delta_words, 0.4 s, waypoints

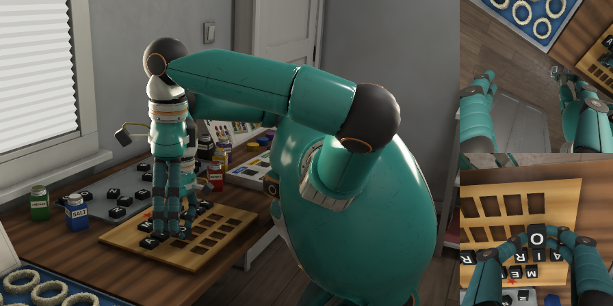R -100 545 1039, 0 100 0, -49 0 -87, 25, tips 0 -21 145, 12 22 146, -12 22 146. L -91 348 749, 0 100 0, -2 0 100, 126, tips 0 75 145, 12 -74 147, -12 -74 147. Base. Camera 606, 1 32 95, 100 -2 0

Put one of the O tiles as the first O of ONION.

R down 10 near 1 tipaway 0 close 15t500510497i500493497m500492498 L right 0 B500500500
